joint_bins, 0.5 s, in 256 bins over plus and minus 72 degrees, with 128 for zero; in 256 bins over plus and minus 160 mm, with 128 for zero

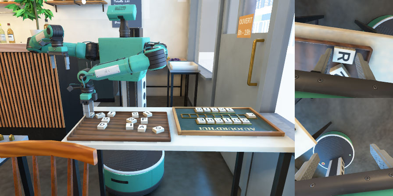R joints 109 70 -84 133 -69 103 -104, 387 -301 254, 0 0 -100, -18 -98 0, 110. L joints 91 12 -104 97 89 -76 5, 522 -42 27, 0 0 -100, -98 -18 0, 51. Torso joints 564. Base. Camera 1423 530 429, -92 -25 -30, -26 97 -1

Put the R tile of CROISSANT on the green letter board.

128 128 128 128 128 128 128 255 130 128 129 129 130 127 129 79 127 128 128 128
